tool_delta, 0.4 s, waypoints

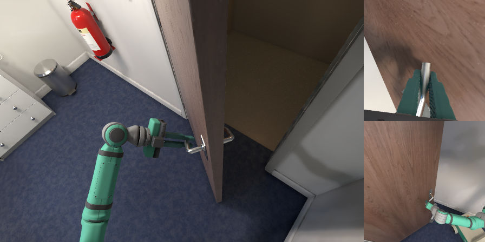R -88 696 299, 79 60 10, 36 -60 72, 16. Camera 1655, -15 86 48, 99 17 0

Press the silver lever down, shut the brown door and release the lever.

R496489507507492487484
